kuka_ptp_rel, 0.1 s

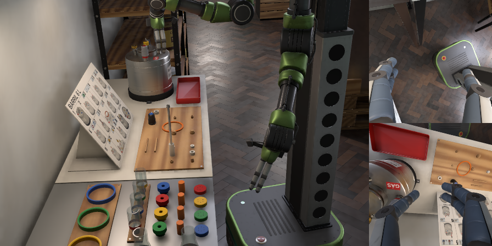R joints 4 3 107 -36 -102 -108, 476 -302 281, 0 8 -100, -6 100 8, 44, tips 0 -31 145, 12 30 147, -12 30 147. L joints 58 -5 64 15 -107 -8, 240 340 12, 21 -27 -94, -52 -84 12, 126, tips 0 75 145, 12 -74 147, -12 -74 147. Torso joints 817. Base. Camera 670 1498 868, -14 -87 -47, -98 19 -6

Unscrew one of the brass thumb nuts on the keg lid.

R: PTP_REL {A1 2.98, A2 1.00, A3 0.27, A4 -0.27, A5 -1.16, A6 -0.78}
R: GRIP(44.6)
